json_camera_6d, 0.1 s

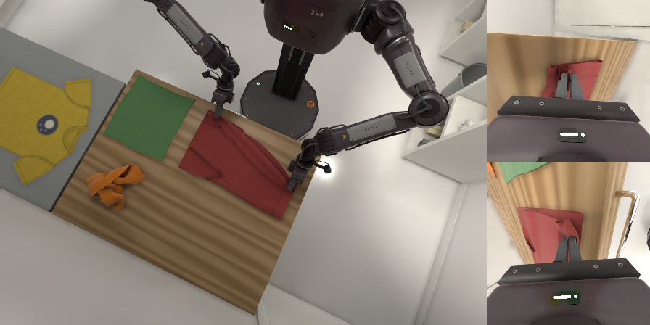R -109 -203 1191, -27 73 63, 31 -56 77, 4. L 188 96 1136, -28 72 64, -32 56 -77, 6. Base. Camera 2011, 0 -19 -98
{"right": {"position": [-0.109, -0.203, 1.191], "rotation": [-0.911, -0.405, 0.080, 0.315, -0.556, 0.770], "gripper": 0.004}, "left": {"position": [0.188, 0.096, 1.136], "rotation": [0.906, 0.417, -0.075, -0.319, 0.556, -0.767], "gripper": 0.006}, "base": [0.000, 0.000, 0.000]}

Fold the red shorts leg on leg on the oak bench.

{"right": {"position": [-0.119, -0.192, 1.169], "rotation": [-0.906, -0.415, 0.079, 0.323, -0.560, 0.763], "gripper": 0.001}, "left": {"position": [0.185, 0.106, 1.126], "rotation": [0.906, 0.415, -0.083, -0.331, 0.571, -0.751], "gripper": 0.007}, "base": [0.000, 0.000, 0.000]}
